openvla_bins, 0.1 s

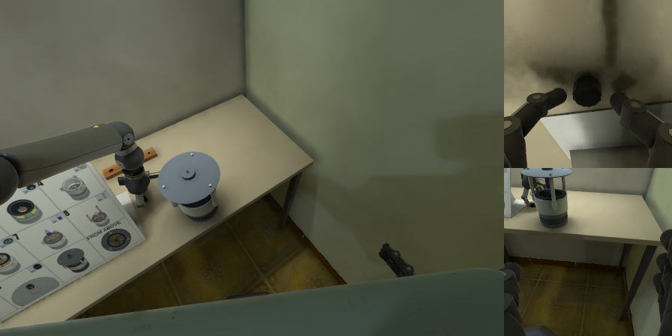R 261 243 499, -64 -47 61, 73 -61 30, 126, tips 0 -75 145, 23 74 147, 0 74 147, -23 74 147. L -408 108 836, -22 60 77, 29 79 -54, 41, tips 0 31 145, 23 -102 129, 0 -28 147, -23 -102 129. Base. Camera 775, 0 -57 -82

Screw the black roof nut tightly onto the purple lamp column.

128 128 128 128 128 128 255 128 128 128 128 128 128 128 128 128 128 128 128 128 129 128 128 128 128 63 128 127 128 128 128 128 128 129 128 128 128 128 128 128 128
